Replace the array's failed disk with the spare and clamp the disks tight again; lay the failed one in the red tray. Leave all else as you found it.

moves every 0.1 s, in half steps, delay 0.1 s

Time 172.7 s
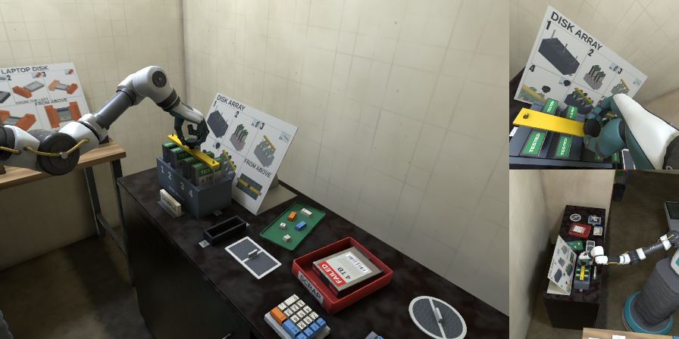C530 R455612489500600501597500524028t516526624i524568626m507570626r490540561l479540555e386586421

R496496495497574500500t500504499i499497499m500495499r500500499
R494496495497554500500t500501500i500499500m500499500r500499501l500500501
Rt500499500i500502500m500502500
R494496495499486502500t500497500i500504500m500504500r500500502
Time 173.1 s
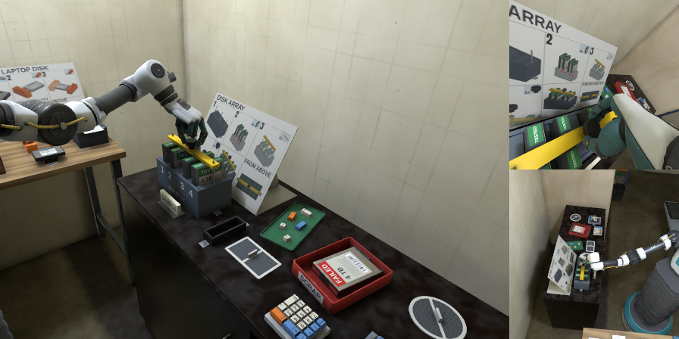C530 R455612489501600500598500479031t516524624i525569626m507571626r490540560l478540554e384573428

R496498495499454502500t500494500i499507500m500506500l501500501
R496498495500436500500m500504499r500500503l501499502
R498496496500422500500m500501499r500501504l501499504
R498496499500404500500t499499500i500500499
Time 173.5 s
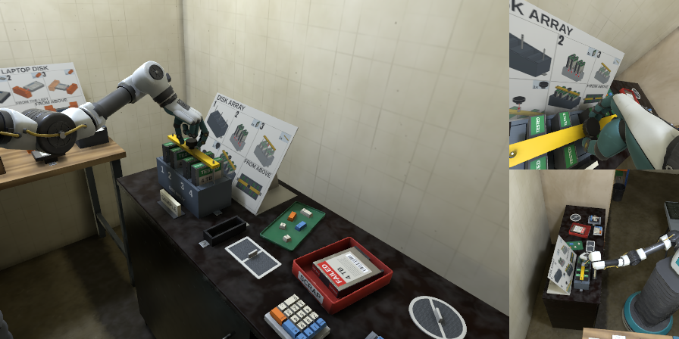C530 R455612489500600500599500510042t516519624i524576626m507576626r490540562l479539556e386586421

R500496497500390500500r500500502
R498496496500386500500i500499500r500500502l500500501
R498496496502384501500l500500501
R498494499502386501500
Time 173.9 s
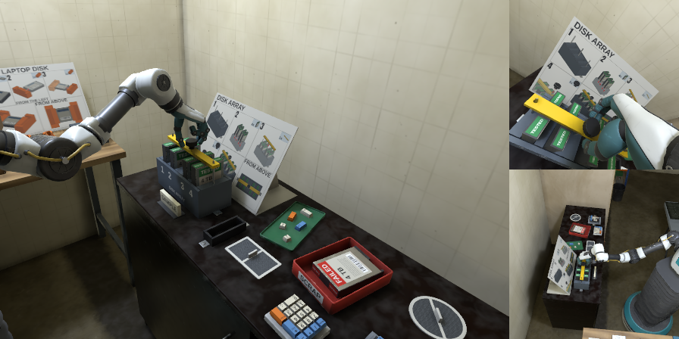C530 R455612488500600499566500575042t515519624i524575625m507575625r490540565l479539559e395591410

R498494499502390501500
R498494499502398501500
R498496499502410501500t500505500i500494500m500495500
R497494500502436501500
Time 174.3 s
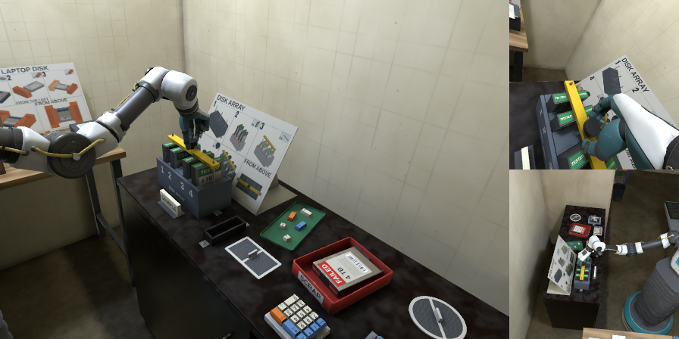C530 R455612489501600500498500600042t515519624i524575626m507575625r490540566l479539559e405580410

R496494499500474500500t500505500i500494500m500495500
R495494496500522500500t500501500i500498500m500499500
R495496494500558500500t501513497i499493498m499494498r500500499l500501499
R495496496500578500500t502525492i498487496m499488495r500500497l501500497
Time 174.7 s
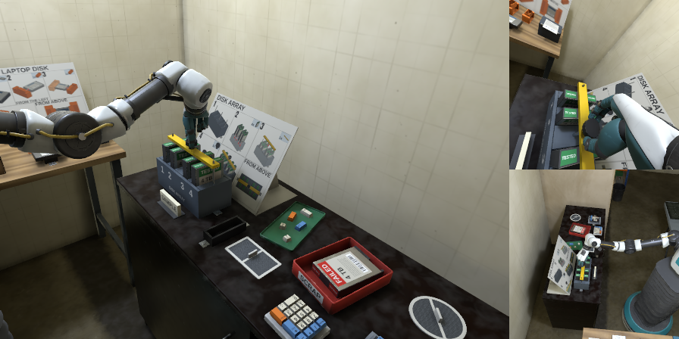C530 R455612489500600500490500600032t515523624i524569626m507571625r490540566l479539559e404582409

R497498498500594500500t502521494i498488497m499489496
R497496498500604500500t502518495i498488497m500488497r500500497l501500497
R497496498500612500500t502518495m500489497r500500497l501500497
R497496498500614500500i498487496m500488496r500500497
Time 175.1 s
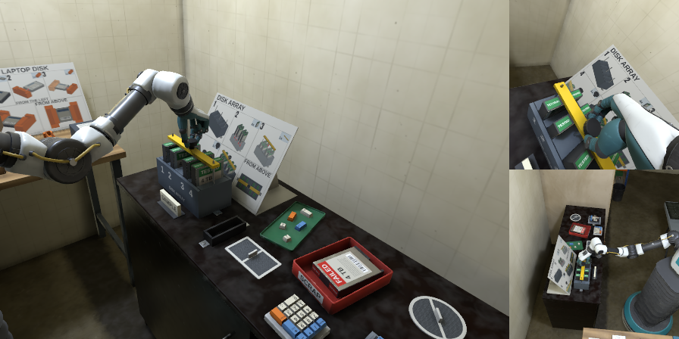C530 R455612489500600500553500585028t515527624i524569625m506570625r490540563l479539556e395592410

R497496498498614499500t502519495i498487497r500500497l500500498
R497496498498612499500t502518495m500489496r500500497l500500498
R497496498498600499500t501516496i498489497m500490497
R497496498498588499500t501514496i499490497m500491497r500501498l500501498
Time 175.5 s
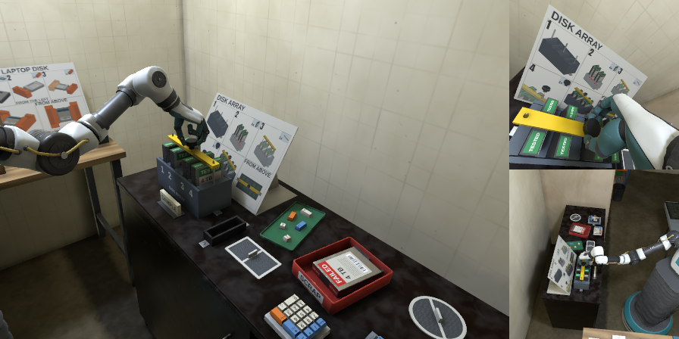C530 R455612489500600501597500523028t515526624i524569626m506570625r491540559l479539553e386586421

R495496496497574500500t500509498i499494499m500495499l500501500
R495496496497554500500t500502500i500499500m500499500r500500501l500500501
R494496495500534500500t500499500i500502500m500502500
R494496495500516500500t500497500i500504500m500504500
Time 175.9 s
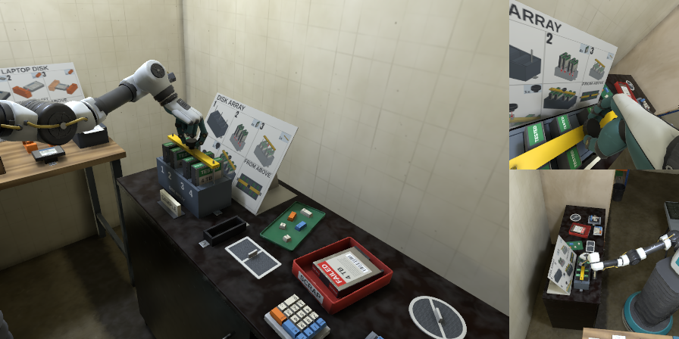C530 R455612489500600500598500478030t515525624i524569626m507570626r491540558l479540553e385573428

Rt500495500i499506500m500505500r500500501l500500501
Rt500495500i499505500m500504500r500500503l500500503
Ri499502500m500501500r500500504l500500503
Rr499500504l500500503
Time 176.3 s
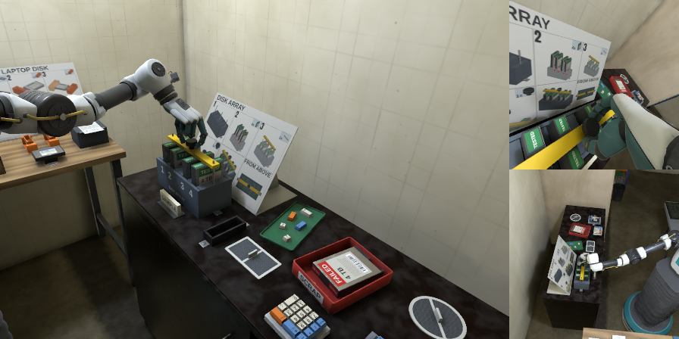C530 R455612489500600500597500474041t515520624i524576626m507576626r491540561l479539555e384572429

R498498499500480500500r499501503l500500503
R498496499500456500500r500500502l500500502
R498496496500440500500r500500502l500500502
R496494495500428500500
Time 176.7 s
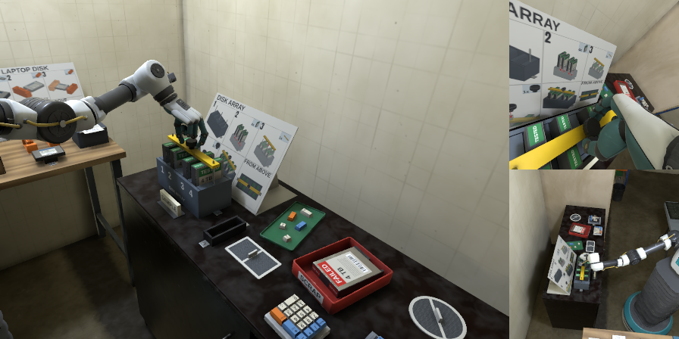C530 R455612489500600500600500493041t515519624i523575626m507575625r490540565l478539558e385581424

R499496494500410500500
R498496496500394500500
R500496497500386500500
R498496499502384501500l501500500
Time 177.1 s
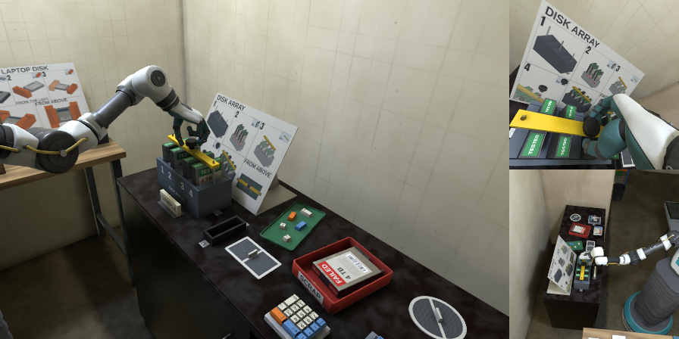C530 R455612489500600499584500554041t515519624i523575626m507575625r490540566l478539559e391591413

R498496499502384501500
R500494497502388501500
R500494497502394501500
R498494499502404501500t500504501i500494500m500495500
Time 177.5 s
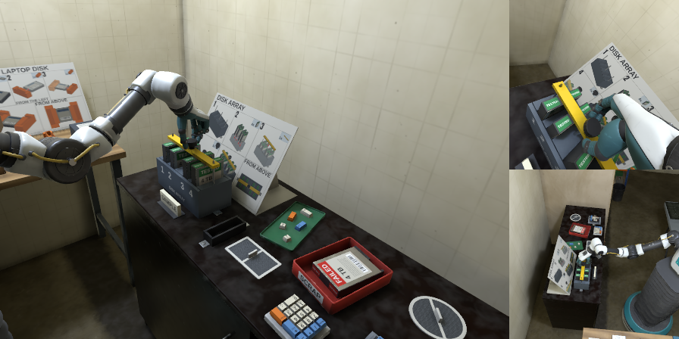C530 R455612489500600499522501598041t515519624i523575626m507575625r490540566l479539559e402585408

R496494499502426501500
R497494498502456501500t500505500i500494500m500494500
R497496498500502500500i500497499m500498499
R496496495500546500500t501511497i500494498m500495498r500500498l500500498
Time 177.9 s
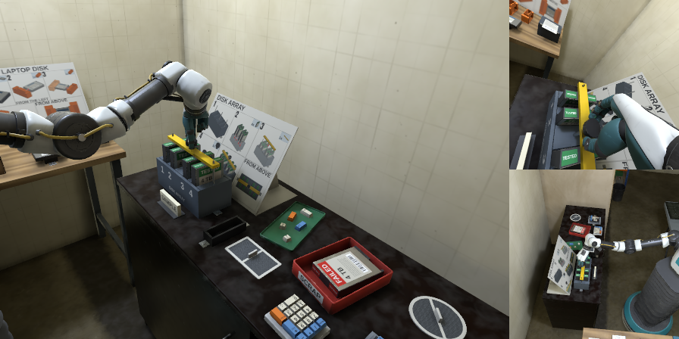C530 R455612489500600500478500598032t515523625i523570626m507570626r490540566l479539559e406576411

R494496495500572500500t501518495i499491497m499492497r500500497
R495496496500588500500t503522493i499489497m499489496l501500497
R496496499500600500500t503523492i498486496m499487495r500500497
R496496499500610500500t504522493r500500497l501501498
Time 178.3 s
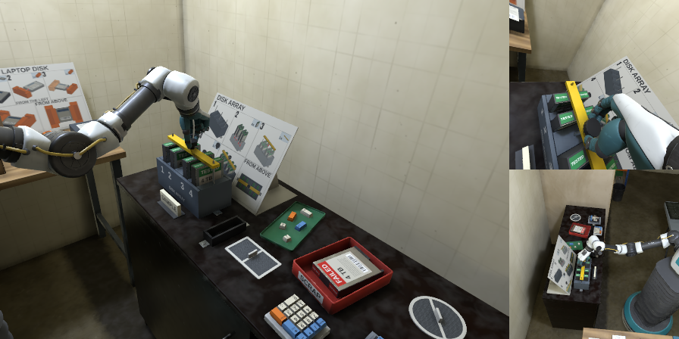C530 R455613489499600500529500596029t515526624i524570625m506570625r490540563l479539557e399589408

R496494499498614499500l500500498
R496494499498616499500r500500497l500500498
R496494499498616499500t503520494i498487497m500488496l500500498
R496494499498606499500
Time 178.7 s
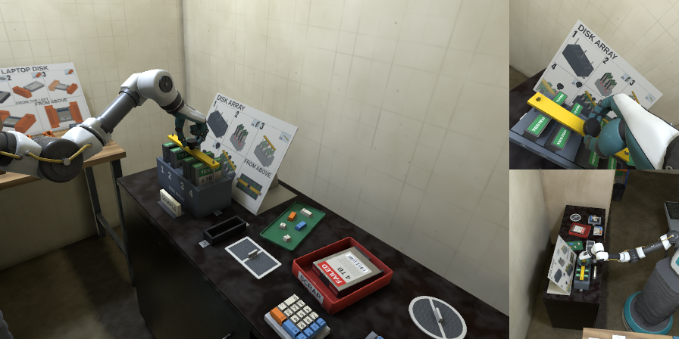C530 R455613489499600500588501548029t515526624i524569625m506570625r490540560l479540554e388589417

R497494498498592499500t502518495i498488497m500490497r500501498l500501498
R497494498498580499500t502515496i499491498m500492498
R495494496498562499500t500506499i500497499m500497499r500500499l501500500
R495494496498540499500t500499500i500501500m500501500r500499501l500499501
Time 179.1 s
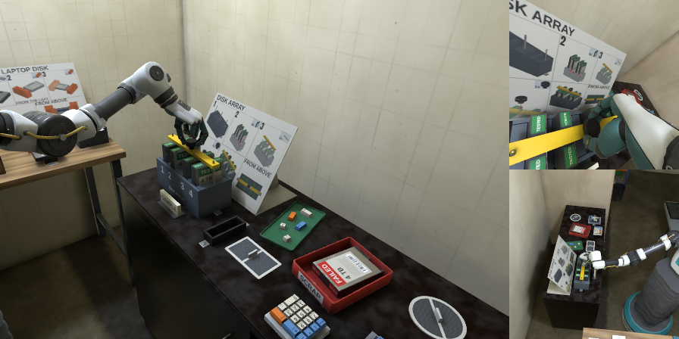C530 R455613489500600500599500488029t516526624i524569625m506570625r490541558l479541552e385576427

R497496498500502500500t500497500i500503500m500503500
R495496496500464500500t500496500i500504500m500504500
R496496495500442500500
R498494496500428500500i500502500m500501500
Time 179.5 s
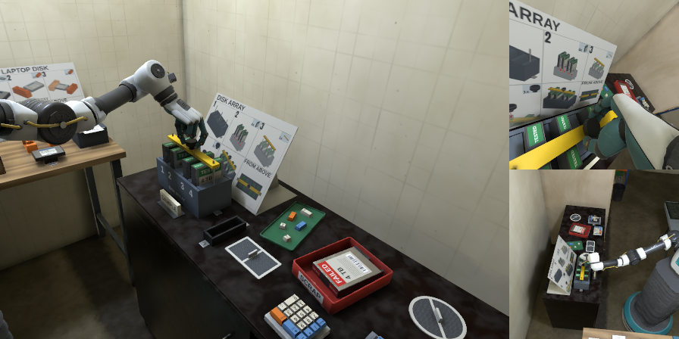C530 R455613489500600500600500493037t515522624i524573625m507573625r490540559l478540553e385582424

R498496499500410500500t500498500r500500501l500500501
R497498498500394500500t500498500r500500502l501500503
R498496496500388500500m500501500r500500505l501500503
R500494497500386500500r500501504l500500504
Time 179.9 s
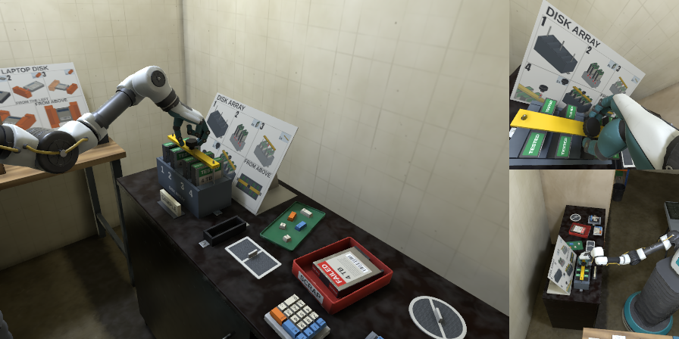C530 R455613489500600499584501554040t515520624i524574625m507574625r491540560l479539555e391591413

R498494499502384501500t500499500r500501503l500500504
R498496499502386501500r500500502l500500502
R498494499502394501500r500500502l500500501
R498494499502404501500t500504500i500495500m500495500l500500501
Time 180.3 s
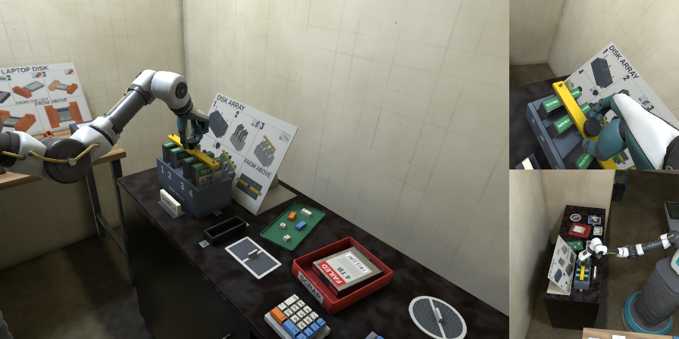C530 R455613489500600499522501598041t515519624i524575625m507575625r491540564l479539559e402585408

R497494498503426502500
R497494498502456501500t500504500i500495500m500495500
R497496498500502500500t500504500i500497500m499500500
R495494496500544500500t500502500i499498500m500498500
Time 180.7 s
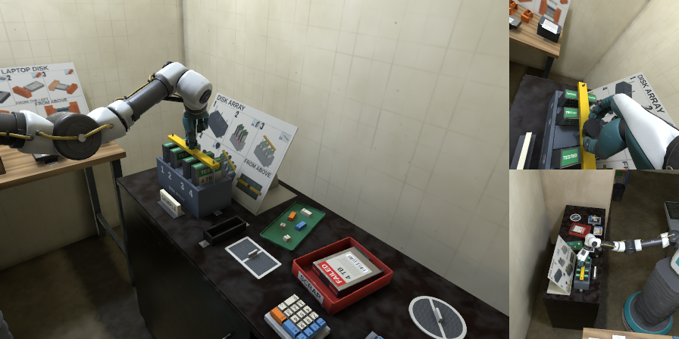C530 R455612489500600500479500598033t515523624i524570625m507571625r491540566l478539560e406576412

R494496495500572500500t501516496i499492498m500492497r499500498l501500498
R495496496500590500500t503527491i498486496m500485495r500500497
R497498498500602500500t503526491i498485496m499484494l501500497
R497496498501610498500t502517495i498490497m499488496r500500497
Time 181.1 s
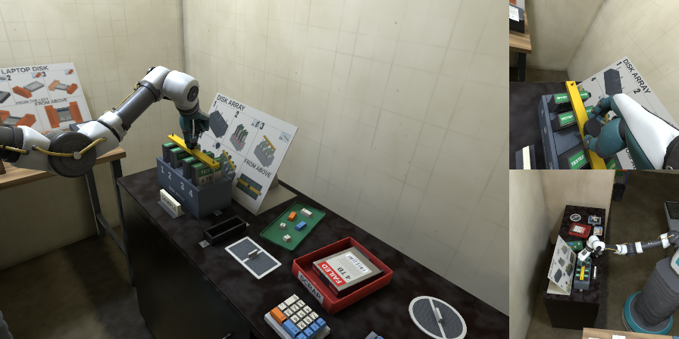C530 R455612489499600500529501596028t515527623i524569625m507571625r490540563l479539558e399590408

R496496499498612499500t502516495m499489496r500500497l501500498
R497496498498614499500l500500498
R497496498498614499500r500500497l500500498
R497496498498604499500l500500498
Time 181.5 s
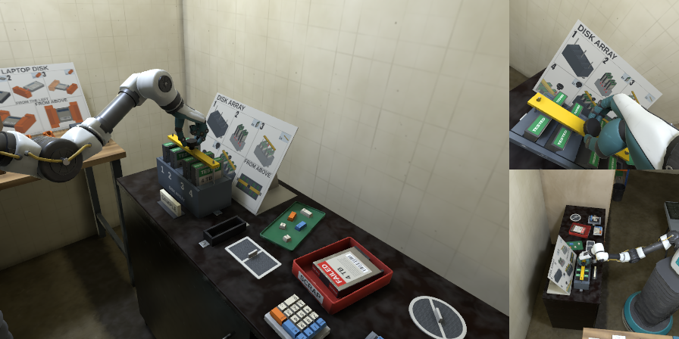C530 R455613489499600501588500547028t516527623i524569625m506571625r491540561l479539555e388590417

R497496498498592499500
R497496498498582499500t500514496i499491498m500491497r500501498l500500498
R496496495498564499500t500506499i499497499m500497499r500501500l500501500
R496496495499544502500t500499500i500501500m500501500r500500501l500500501
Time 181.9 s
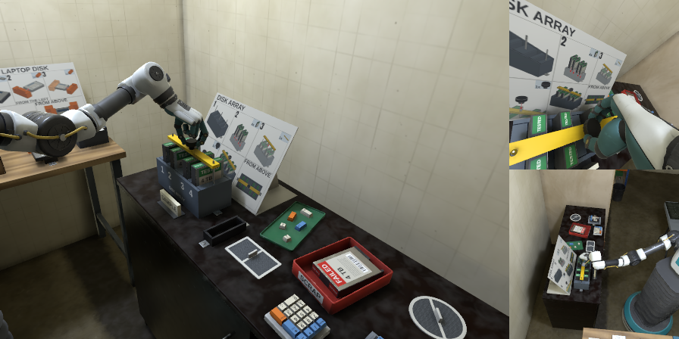C530 R455613489500600500599500488028t516527623i524569625m506570625r491540558l479540553e384576427

R496496495499522502500t500497500i500503500m500503500
Rt500496500i500504500m500504500
hold
R495496496500500500500m500501500
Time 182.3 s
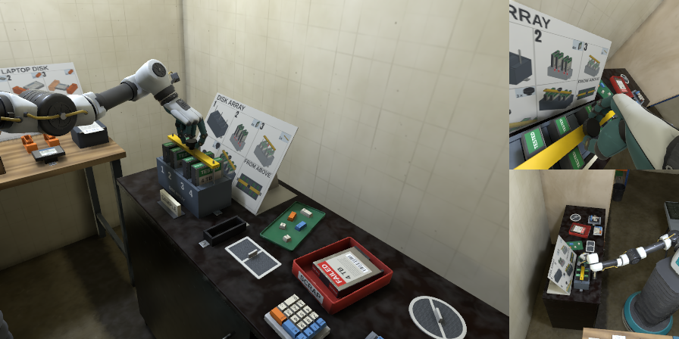C530 R455613489500600500596500474036t516523624i524573625m506574625r491540559l479540554e385571429

Rt500498500r500500502l500500502
Rt499497500i500501500r499500504l500500503
R497496500500488500500l500500503
R498496499500464500500r500501503l500500503
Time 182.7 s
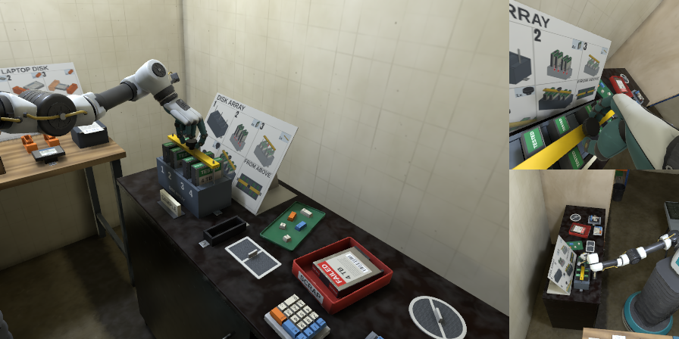C530 R455613489500600500597500474039t515520624i524574625m506574625r490540562l478539556e384572428

R498496496500446500500m501500500r500500502
R496496495500434500500t500499501r500500502
R498494496500418500500r500500502l501500501
R498496496500400500500
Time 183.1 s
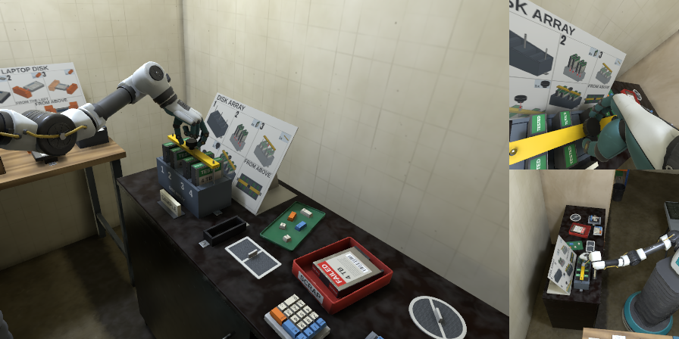C530 R455613489500600500599500512041t515519624i524575625m507574625r490540565l478539559e386586420

R498496496500388500500
R497496498502384501500
R498494499502384501500
R498494499502384501500
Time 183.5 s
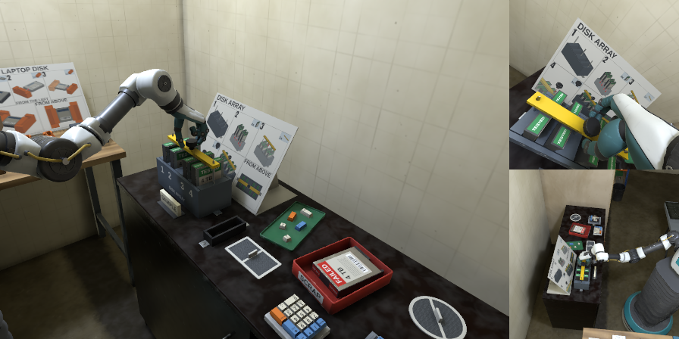C530 R455613489500600499563501578041t515519625i524575625m507574625r490540566l479539559e396591409

R498494499502390501500
R500494497502398501500
R500494497502416501500t500506500i499496500m500495500
R498494499502444501500
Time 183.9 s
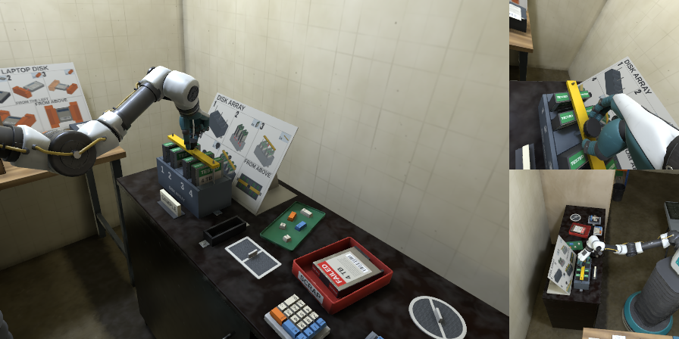C530 R455613489500600499495501600041t515519625i524574625m507574625r490540566l479539559e405579410

R496496499502484501500t500506500i500496500m500495500
R495496496500530500500t500501500i500499500m499500500
R495496496500562500500t501509498i500497500m499496499r500500499l500500499
R495496496500582500500t502520494i499492498m499490496r500500497l500500497
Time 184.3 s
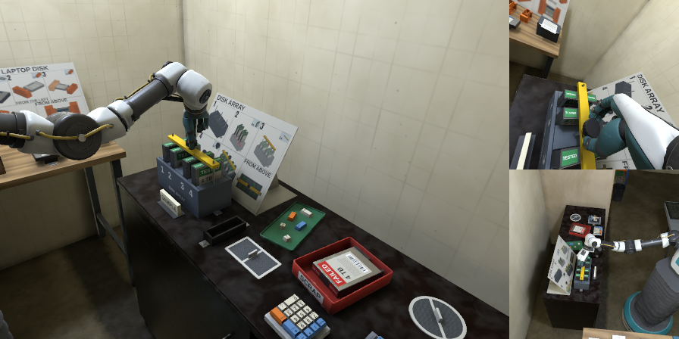C530 R455612489500600500493500600033t515524625i524571625m506571626r490540566l479539559e404582409

R494496498500596500500t503524492i499489497m500487495
R496496499500606500500t502519494m500488496r500500497
R496496499500612500500t502519495m500487496r500500497l501501498
R496496499498616499500t502521494i498489498m500486496l501501498
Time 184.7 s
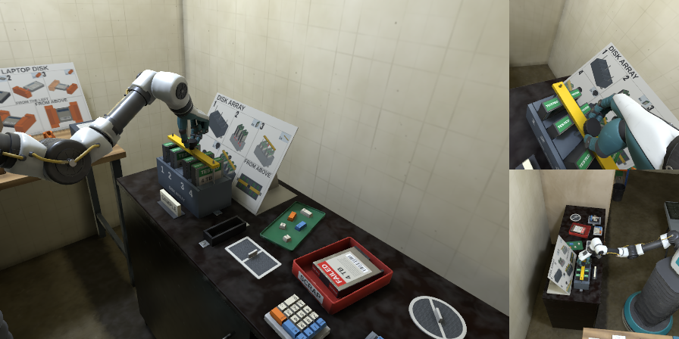C530 R455613489499600500556500583029t515527624i524570625m506570625r490540562l479539557e394592410

R496496499498616499500t503523493i498488497m499485495r500500497l501501498
R496496499498610499500r500500497l500500498
R497496498498596499500t502519494i498490497m499488496l500500498
R497496498498586499500t502517495i498491498m500489496r500501497l500500498
